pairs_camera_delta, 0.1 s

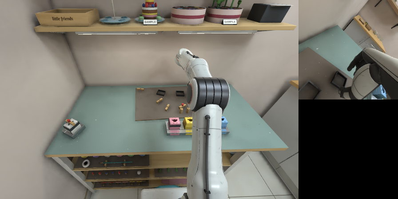R 331 -40 878, 1 83 56, 100 -2 2, 40, tips 22 24 177, 21 109 178, 9 62 106, -14 57 94, -30 56 84. Base. Camera 621, 0 -75 -66

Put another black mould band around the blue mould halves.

position x=+0 y=+7 z=+5 grip=+1 thumb thumb_x=+0 thumb_y=+0 thumb_z=+0 index index_x=+0 index_y=+0 index_z=+0 middle middle_x=+0 middle_y=+0 middle_z=+0 ring ring_x=+0 ring_y=+0 ring_z=+0 little little_x=+0 little_y=+0 little_z=+0 | base forward=+0 left=+0 turn_left=+0.0
